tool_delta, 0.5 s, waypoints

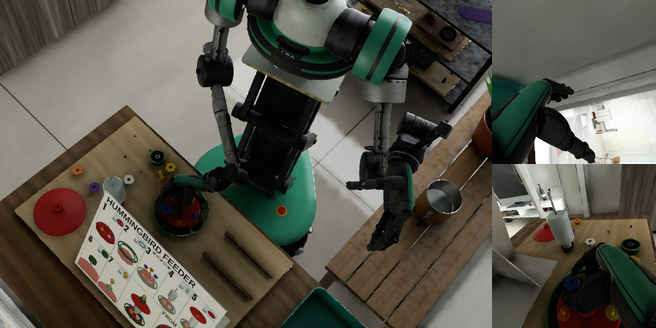R -65 1547 616, -48 66 -58, -76 1 65, 21, tips 15 22 124, 15 72 125, 6 43 71, -10 39 63, -22 40 57. L 314 955 378, -87 -10 -48, -43 -31 85, 96, tips 15 12 123, 21 -106 124, 4 -106 125, -13 -107 122, -28 -104 102. Base. Camera 1628, 9 89 44, 100 -10 0

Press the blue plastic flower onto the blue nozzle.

R496482507510498500501t500500500i500500500m500500503r500501502l501500503 L500500500
